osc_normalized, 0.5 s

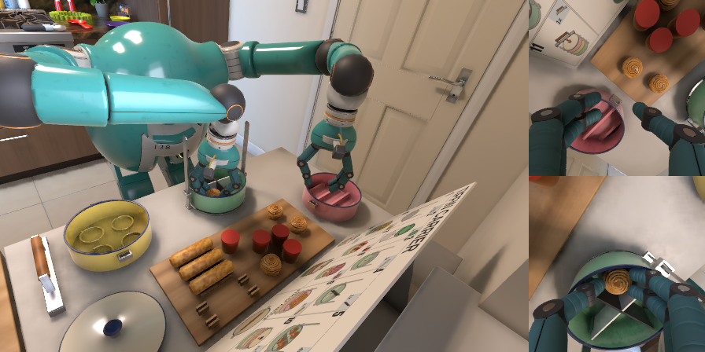R 415 -37 856, -15 0 -99, -72 -69 11, 27, tips 0 -23 145, 12 22 146, -12 20 146. L 590 132 930, 1 0 -100, -75 -66 -1, 37, tips 0 28 145, 12 -27 147, -12 -26 147. Camera 862 -325 1283, -58 58 -57, 64 76 12

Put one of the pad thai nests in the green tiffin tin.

[0.000, 0.000, 0.000, 0.000, 0.000, 0.000, 0.54, 0.000, -0.052, 0.015, 0.000, 0.046, 0.012, 0.000, 0.039, 0.009, 0.000, -0.001, 0.000, 0.000, 0.000, 0.000, 0.41, 0.000, 0.000, 0.000, 0.000, 0.000, 0.000, 0.000, 0.000, 0.000]
